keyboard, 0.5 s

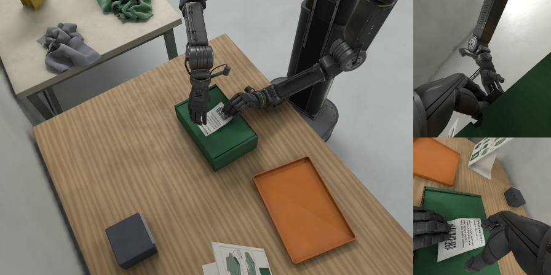R -59 963 646, 8 98 20, -22 21 -95, 70, tips 12 -2 105, 18 80 106, 3 81 105, -10 81 102, -23 81 90. L 8 985 659, -81 21 -55, 18 98 12, 0, tips 13 -35 104, 18 -44 105, 4 -45 106, -10 -40 101, -23 -40 92. Base. Camera 1872, -5 87 49, 100 6 0

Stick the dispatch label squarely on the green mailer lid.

R> d4 f24 s1 L> a1
